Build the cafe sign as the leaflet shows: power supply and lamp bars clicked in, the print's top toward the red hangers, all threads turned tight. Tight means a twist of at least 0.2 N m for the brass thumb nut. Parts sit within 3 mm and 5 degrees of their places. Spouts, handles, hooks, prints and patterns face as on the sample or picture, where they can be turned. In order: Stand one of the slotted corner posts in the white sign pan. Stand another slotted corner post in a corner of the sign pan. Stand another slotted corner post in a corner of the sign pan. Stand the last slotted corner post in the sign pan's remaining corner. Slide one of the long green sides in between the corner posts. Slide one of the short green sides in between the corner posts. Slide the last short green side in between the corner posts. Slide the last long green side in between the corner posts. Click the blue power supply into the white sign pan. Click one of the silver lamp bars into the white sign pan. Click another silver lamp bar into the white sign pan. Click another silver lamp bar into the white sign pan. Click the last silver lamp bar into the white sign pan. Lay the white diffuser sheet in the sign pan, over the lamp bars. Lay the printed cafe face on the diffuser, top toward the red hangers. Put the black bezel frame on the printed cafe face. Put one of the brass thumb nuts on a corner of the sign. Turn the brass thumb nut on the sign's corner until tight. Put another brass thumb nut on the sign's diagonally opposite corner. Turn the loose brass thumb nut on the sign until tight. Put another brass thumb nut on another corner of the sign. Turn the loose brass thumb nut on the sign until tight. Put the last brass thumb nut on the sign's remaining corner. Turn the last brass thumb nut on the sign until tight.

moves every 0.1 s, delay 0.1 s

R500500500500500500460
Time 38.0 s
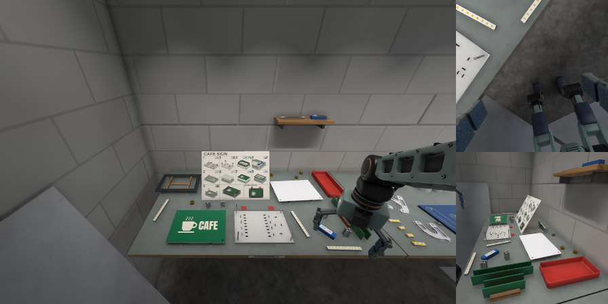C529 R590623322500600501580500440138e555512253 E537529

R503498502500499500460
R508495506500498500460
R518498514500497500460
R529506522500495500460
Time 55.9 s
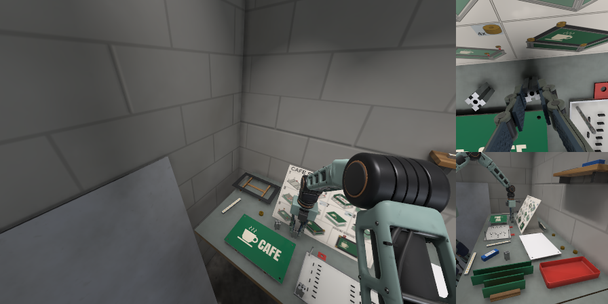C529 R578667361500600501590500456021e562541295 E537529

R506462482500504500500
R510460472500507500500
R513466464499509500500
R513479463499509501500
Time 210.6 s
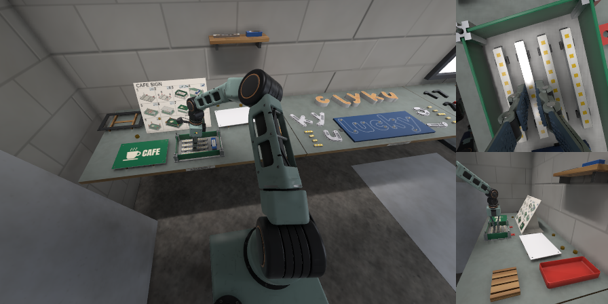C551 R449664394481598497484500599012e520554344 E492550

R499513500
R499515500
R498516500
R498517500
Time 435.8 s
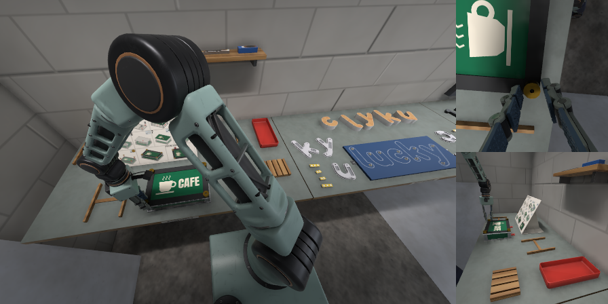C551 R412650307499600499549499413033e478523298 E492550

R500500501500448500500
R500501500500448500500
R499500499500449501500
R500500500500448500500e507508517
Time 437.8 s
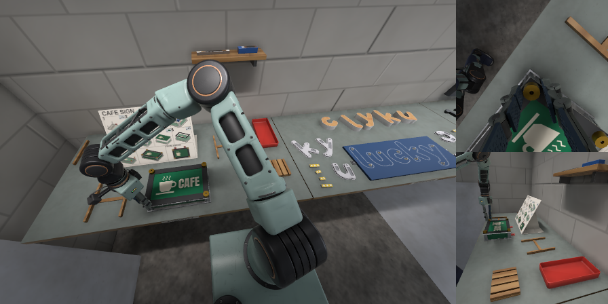C551 R412650307499600501408499538033e490545330 E492550

R500500499500448501500e505517512
R500500500500448500500
R500500501501448500500
R500500500501447501500e503515509
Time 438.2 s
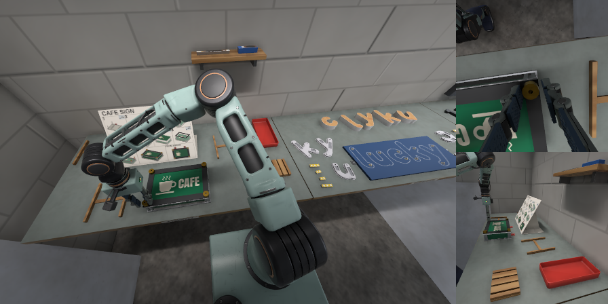C551 R412650307499600499407498463033e492551335 E492550

R501500499500448500500
R500501500500452500500
R499501500500469500500
hold
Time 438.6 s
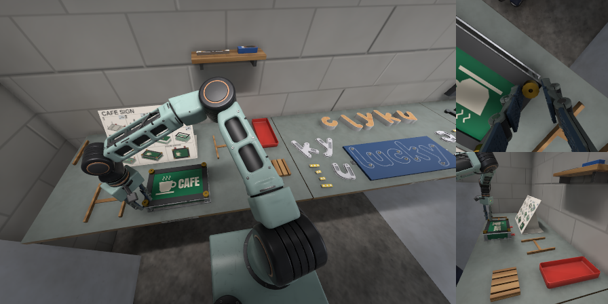C551 R412650307499600499459499409033e493557338 E492550

hold
R500499500500500500467
hold
R500500500
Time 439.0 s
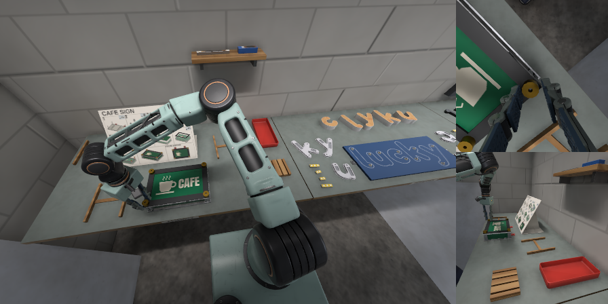C551 R412650307499600499468499405032e493557338 E492550

hold
hold
hold
R500500498500504500500e501502501
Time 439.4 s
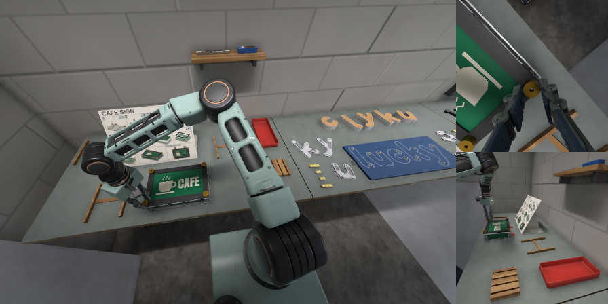C551 R412650307499600499468499405025e493557338 E492550

R500500498500523500500e500498499
R500500498500544500500
R499500498500555500500
R499500498499556500500e497484491
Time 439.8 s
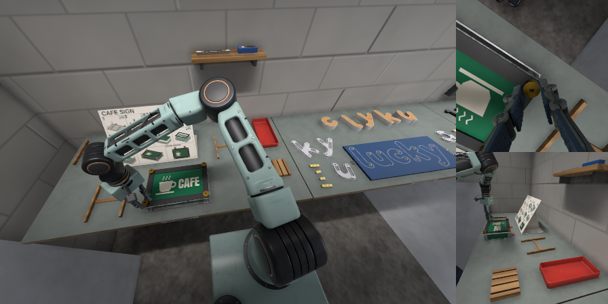C551 R412650307499600500439499421024e493555337 E492550

R499500498499557500500
R499500497499557500500e496485490
R498500497499557500500
R498500497499557500500
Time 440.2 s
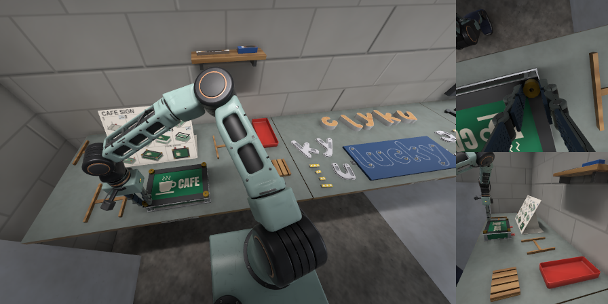C551 R413650308498600501400499492024e492548333 E492550

R497500497499557500500e493486487
R497500498499557500500
R497501498499557500500
R497501498499557500500e492487485
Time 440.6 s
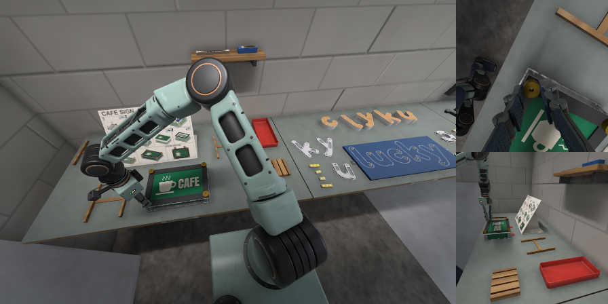C551 R413650307499600501427498569024e489541328 E492550

R496501498499556500500
R496501499499556500500
R496501499500557500500e493488485
R497501500500557501500e494489485
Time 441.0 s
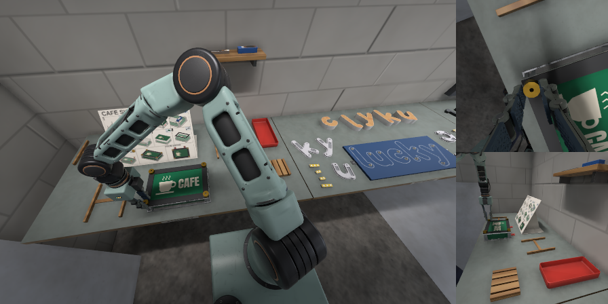C551 R413650307501600501502499600024e486535321 E492550

R497501500500557501500
R497501500500557500500
R497501501500557500500e493490483
R498501501501557500500
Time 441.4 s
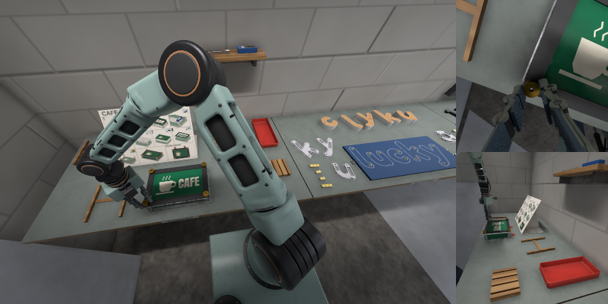C551 R413650307501600500576499565024e484530314 E492550

R498501501501557500500
R498501501501557500500e494493484
R499501501501557499500
R499501502500558499500
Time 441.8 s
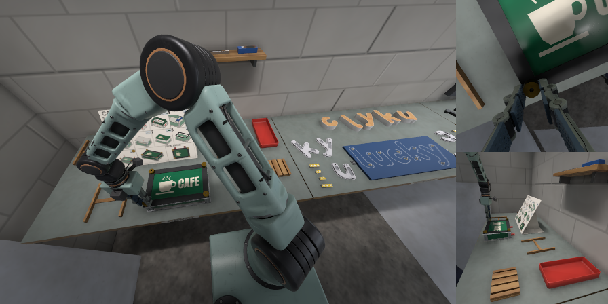C551 R412650307500600499599500488024e481526307 E492550

R500501502500557499500
R500501501500556499500
R500501501500557499500e493495484
R501501501500553499510
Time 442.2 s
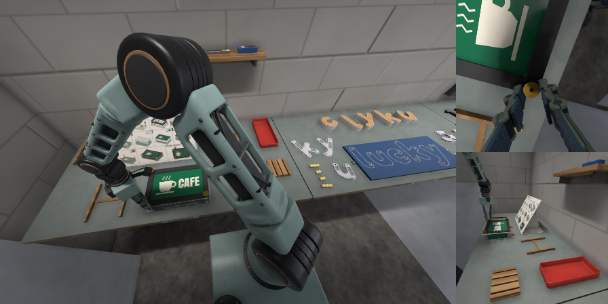C551 R412650307499600498557499418024e479523299 E492550

R501501501500534499508e493497484
R500501500500514499500
hold
hold
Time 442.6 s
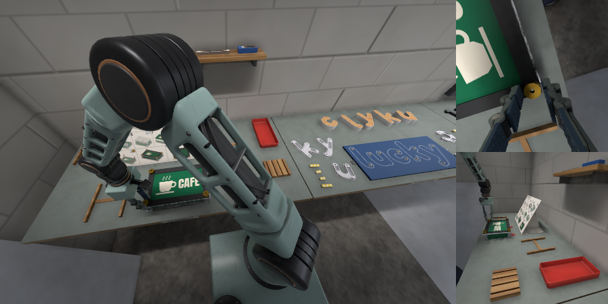C551 R412650307499600499508499400033e477522293 E492550

hold
hold
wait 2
R500500500500477500500
R500500500500454500500
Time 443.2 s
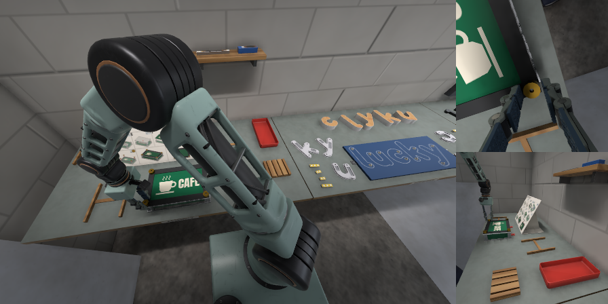C551 R412650307499600499508499400033e476522293 E492550

R501500500500446500500
R500500500500445500500
R500500500500445500500
R500500500500445500500
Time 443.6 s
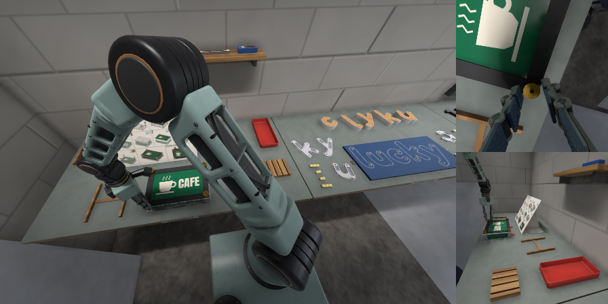C551 R412650307500600499574499433033e478524299 E492550

R500500500500444501500e508507520
R499500500499445501500
R500500501500445500500
R500500500500446500500
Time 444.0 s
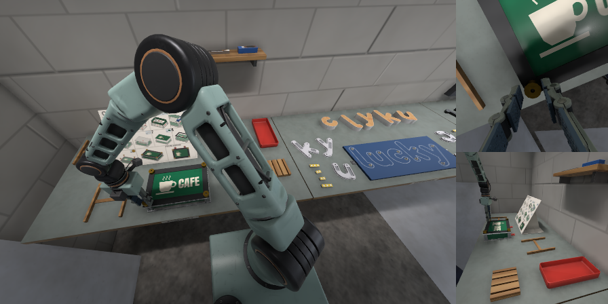C551 R412650307500600500600500509033e481527307 E492550

R500500499500445500500
R500500500500444500500e507510518
R500500500500444500500
R500500500500445500500
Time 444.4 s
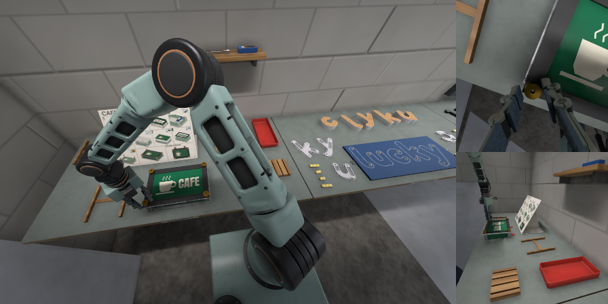C551 R412650307500600501561499579033e484530313 E492550

R500500500500446500500e507512517
R500500500500445501500
R500501500500445500500
R500500499500444500500e506515517
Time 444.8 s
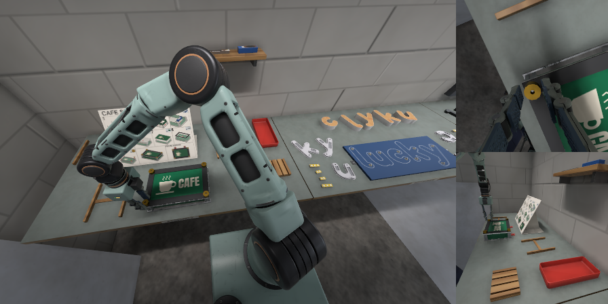C551 R412650307500600501484499599033e487535321 E492550

R500500500500445500500
R500500501500446501500
R499500499500445501500e506516515
R500500499501444500500
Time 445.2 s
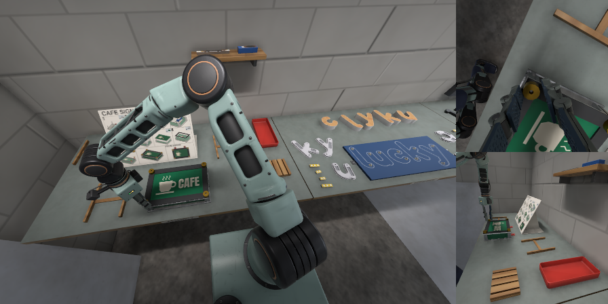C551 R412650307499600501416499555033e489541327 E492550

R500501500501445500500
R500500500500445500500e504518513
R500500500500444500500
R500500501500445501500
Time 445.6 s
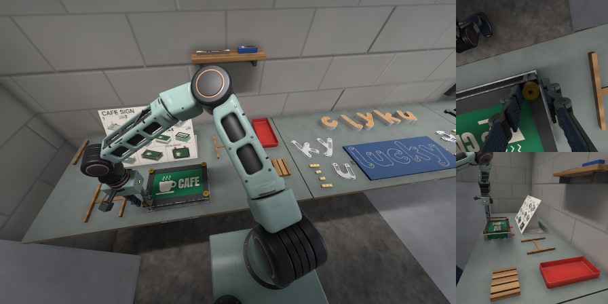C551 R412650307499600500403499475033e491548333 E492550

R500500499500445501500e503516509
R500500500500449500500
R500501500500468500500
R500500500500488500500
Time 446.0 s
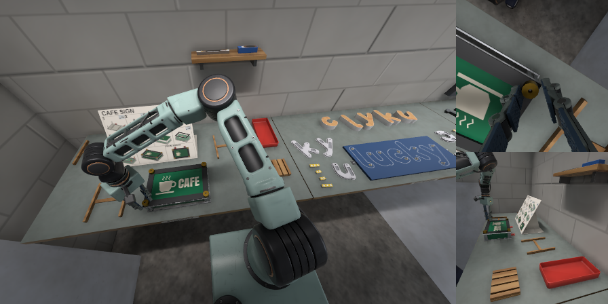C551 R412650307499600499451499413033e492555337 E492550

hold
R500500500500500500467
hold
hold
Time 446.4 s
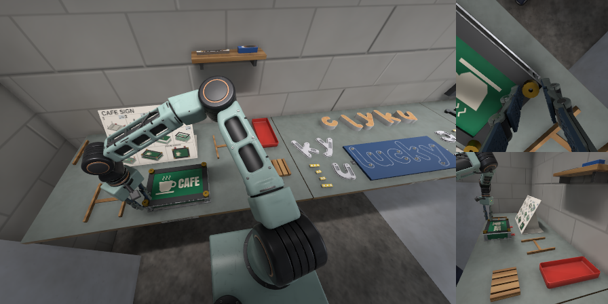C551 R412650307499600499460499408030e493555337 E492550

hold
hold
hold
R499500498500504500500
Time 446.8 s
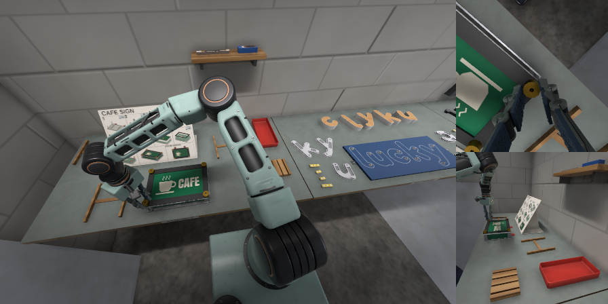C551 R412650307499600499460499408024e493555337 E492550

R499500498500523500500e499495498
R499500498500544500500
R499500498500555500500
R499500498500557500500e497485490
